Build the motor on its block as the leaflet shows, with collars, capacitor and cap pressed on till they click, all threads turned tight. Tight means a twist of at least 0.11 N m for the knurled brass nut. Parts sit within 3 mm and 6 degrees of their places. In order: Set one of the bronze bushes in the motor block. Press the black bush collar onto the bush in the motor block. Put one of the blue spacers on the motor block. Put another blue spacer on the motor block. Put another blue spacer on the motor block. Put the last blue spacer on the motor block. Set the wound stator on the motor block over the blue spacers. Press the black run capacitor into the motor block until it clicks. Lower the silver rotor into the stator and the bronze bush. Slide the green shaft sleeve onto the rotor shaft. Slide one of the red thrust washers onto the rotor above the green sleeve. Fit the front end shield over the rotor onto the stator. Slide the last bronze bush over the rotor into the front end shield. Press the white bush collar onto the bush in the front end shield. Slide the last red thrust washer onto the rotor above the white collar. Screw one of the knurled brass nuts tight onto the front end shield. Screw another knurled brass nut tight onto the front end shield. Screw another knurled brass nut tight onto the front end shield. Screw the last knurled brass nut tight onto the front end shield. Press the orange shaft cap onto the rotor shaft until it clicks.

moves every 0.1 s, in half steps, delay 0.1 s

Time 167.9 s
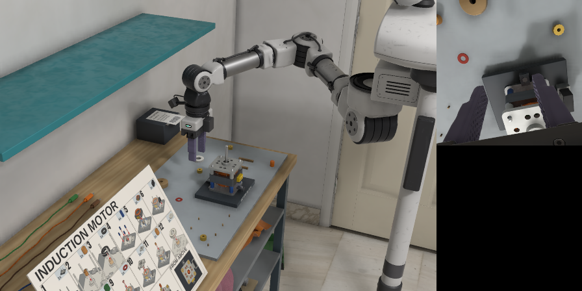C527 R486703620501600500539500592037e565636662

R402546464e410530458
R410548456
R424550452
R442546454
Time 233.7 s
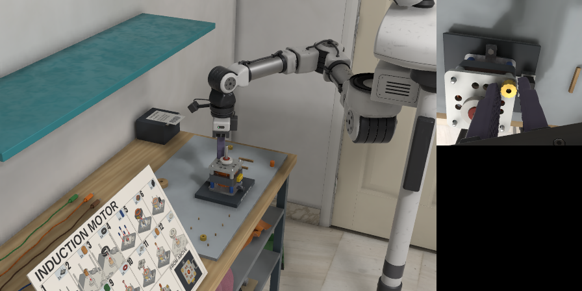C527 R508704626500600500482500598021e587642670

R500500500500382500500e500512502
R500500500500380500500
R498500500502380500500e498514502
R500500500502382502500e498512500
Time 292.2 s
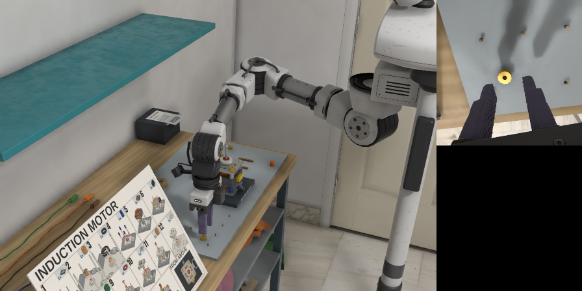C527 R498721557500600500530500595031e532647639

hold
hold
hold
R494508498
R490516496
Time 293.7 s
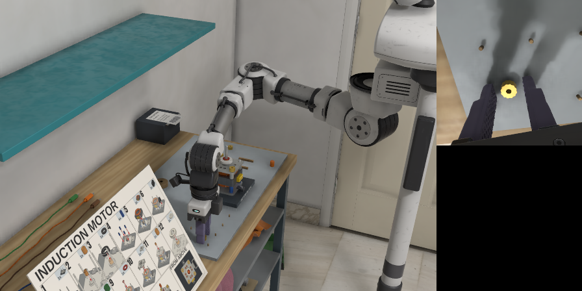C527 R496727557500600500530500595031e531650638

hold
hold
hold
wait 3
R500490500
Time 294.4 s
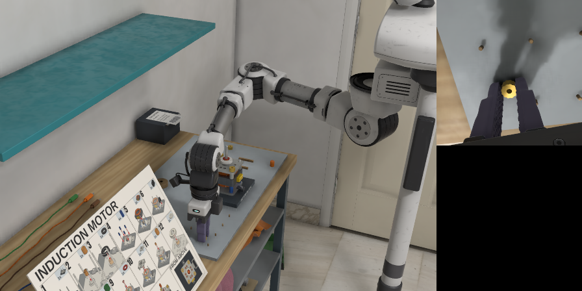C527 R496727557500600500531500595016e531650638

R500482502
R500472508500492500500
R502468518500478500500e516478518
R504464538500460500500e528472528
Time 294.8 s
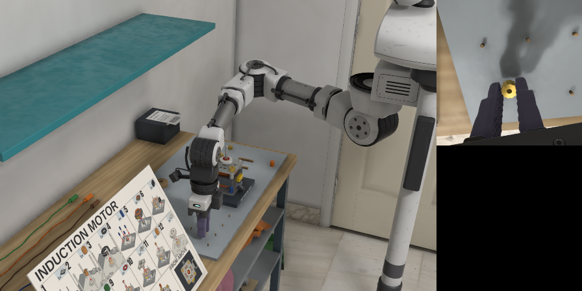C527 R496722559500600500524500597016e533647640

R506460554500442500500e542474542
R506458570500426500500e554478550
R508458578500416500500e562482554
R510458582500412500500e566486552
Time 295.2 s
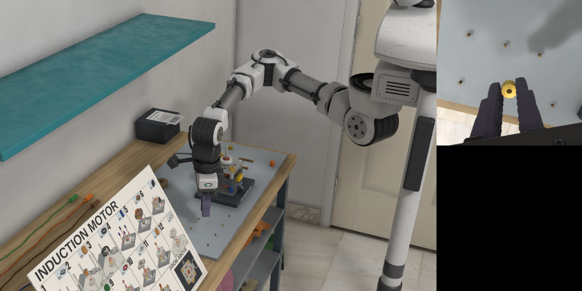C527 R498713573500600500473500596016e543642650

R508458582502410502500e568490550
R510460582502410500500e566490542
R508462582502410500500e566492538
R508466584502410500500e566498536
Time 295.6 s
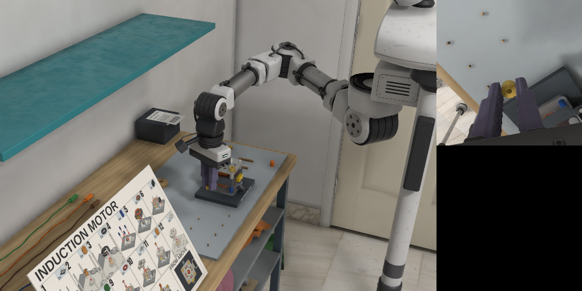C527 R500704590500600500420500560016e558640660

R508470582500412500500e564502532
R506476574500420500500e556506526
R506482562502430500500e546508520
R504490544502448502500e532506512
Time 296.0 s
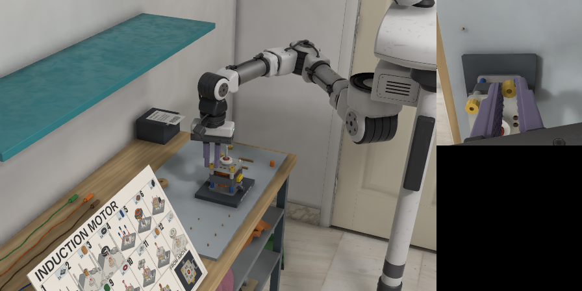C527 R502699606500600500400500506016e570641665

R502498526500468500500e520504508
R502504512500486500500
R500508504
R500510500
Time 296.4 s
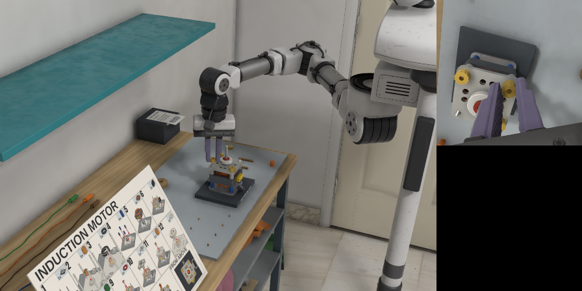C527 R502699610500600500400500491016e573642666

R500508500
hold
hold
hold
R498502508
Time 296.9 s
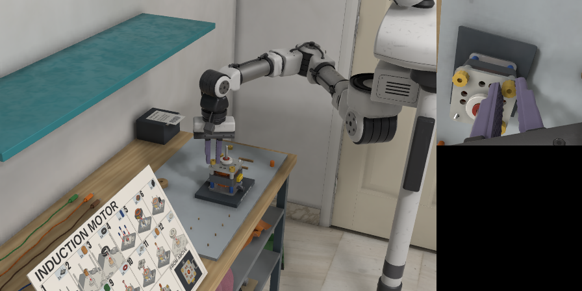C527 R502700610500600500400500491016e573643666

R498504518
R498508514
R500512506
R500512500
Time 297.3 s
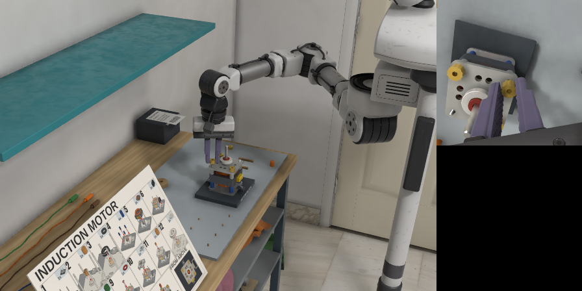C527 R502702612500600500400500491016e574644667

R500510500
R500506500
hold
hold
R498504500500546500500
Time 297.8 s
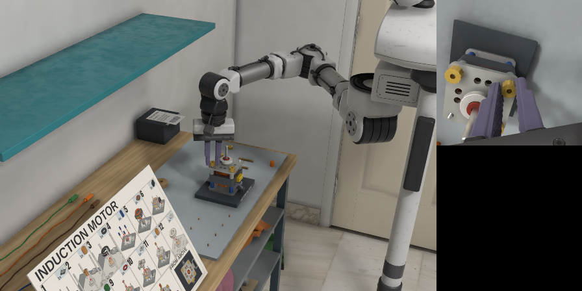C527 R502703612500600500400500491016e574644667

R498504500500594500500e498490498
R498504500500614500500e500482498
R498504500498616500500
R498504500498618500500e502484498
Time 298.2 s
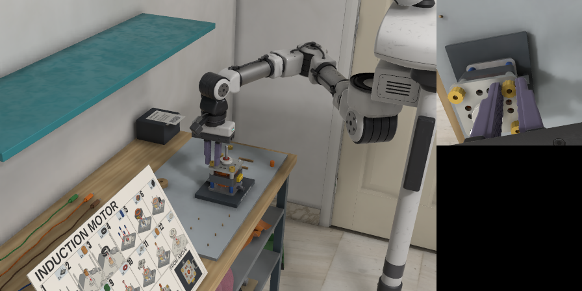C527 R502703612500600500415500552016e574642667

R498504500500618500500
R498504500500618498500e498480496
R498504500498618500500
R498504500498616500500e502478496
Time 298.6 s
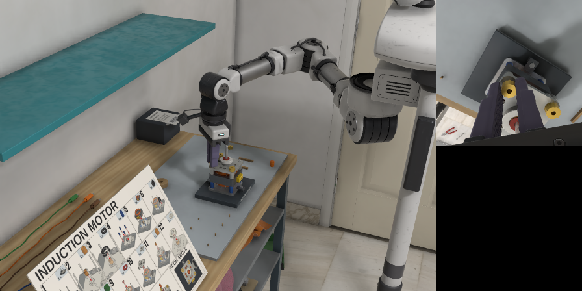C527 R502703612500600500484500599016e574638666

R498504500500616500500
R498504500500618500500
R500504500498618500500e500480494
R500504500498618500500
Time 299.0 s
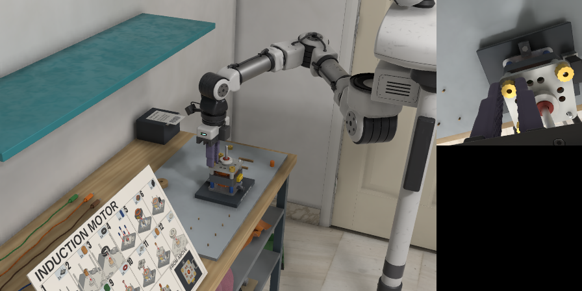C527 R502703612500600500563500578016e574633665

R500504500500618500500
R500504500500618500500e498476492
R500504498498616500500
R500504498498616498500e498470490
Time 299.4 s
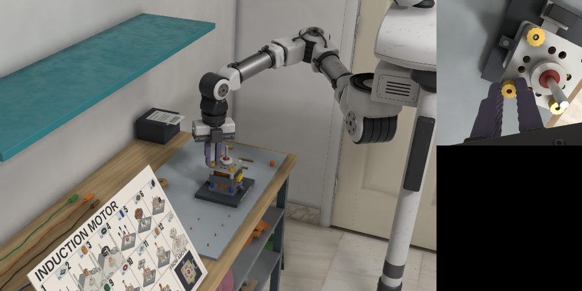C527 R502703613500600500600500504016e575629664

R500504500498610498500
R500500500500570500500
R500496500500528500500
hold
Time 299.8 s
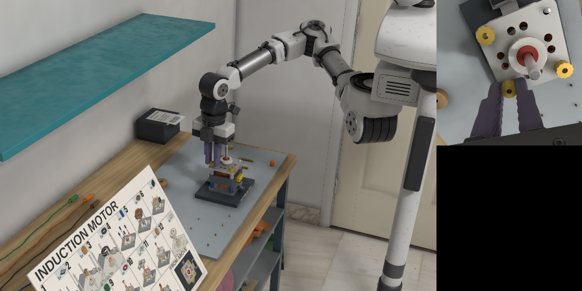C527 R502703613500600500583500445016e575625663

hold
R500500500
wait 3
R500500500500500500510
R500500500500500500505
hold
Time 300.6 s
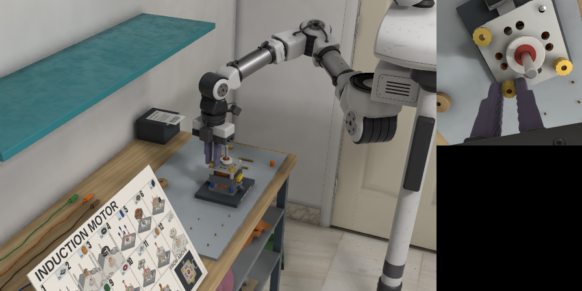C527 R502703613500600500583500444016e575625663

hold
R500500500500496500500
R500500500500460500500
R498500498500414502500e498522506
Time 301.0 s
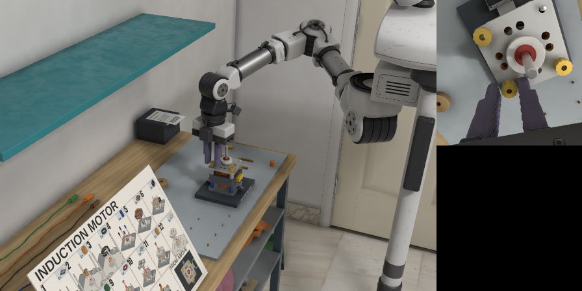C527 R502703613500600500585500447021e575626663

R498500498500388502500
R498502500502380500500e498526508
R500500500502378500500
R500500500500378500500e498526506
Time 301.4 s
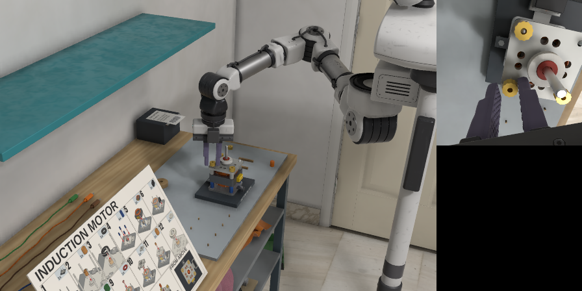C527 R502703612500600500597500526021e574632665

R500500500500380500500
R500500500500380502500e500520504
R500500500500378502500
R500500502500378500500e500518504
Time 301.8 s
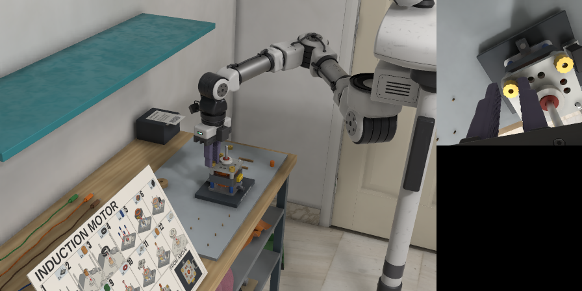C527 R502703612500600500531500595021e574637666

R500500500502380500500
R500500498502380502500e498516502
R500500500500380502500
R500500502500380500500e496516500
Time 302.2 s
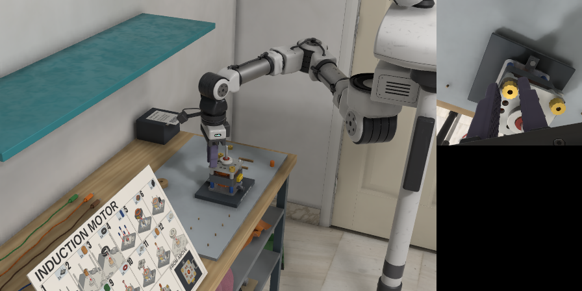C527 R502703612500600500455500590021e574641667

R500500500502378500500
R500500498502378500500e498512502
R500500500500380500500
R500500502500380500500e500514502
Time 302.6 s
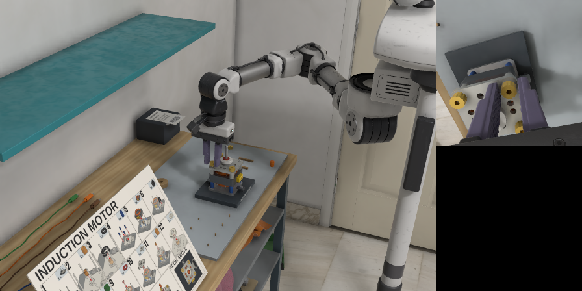C527 R502703612500600500402500522021e574644667

R500502500500380502500
R500500500500378502500e500508500
R500500500500378502500
R500500500502380500500e500510502
